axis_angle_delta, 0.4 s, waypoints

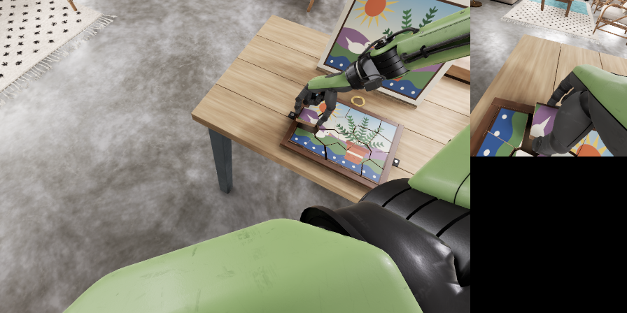R 411 -326 53, -27 25 -93, 82 56 -8, 34, tips 15 12 125, 15 79 125, 7 44 63, -10 42 56. Base. Head -17 64. Camera 109 -19 576, 42 -13 -90, -30 -95 0

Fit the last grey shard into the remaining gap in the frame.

position: -0.5 -0.1 -0.3; rotation: 0.70 0.71 0.00 1.1; gripper: 2.0; thumb: 0.0 1.3 -0.1; index: 0.1 -1.2 -0.1; middle: 0.0 0.0 0.0; ring: 0.0 0.0 0.0
head: -0.1 0.0
